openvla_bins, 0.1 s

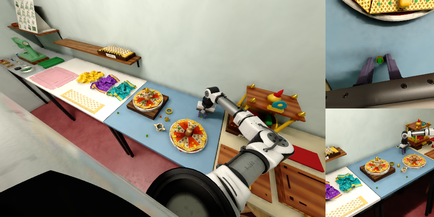R 290 56 807, 0 67 74, -94 -26 23, 29. Base. Camera 1452, 0 -67 -74

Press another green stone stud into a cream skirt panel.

128 128 128 128 128 128 0 128 128 128
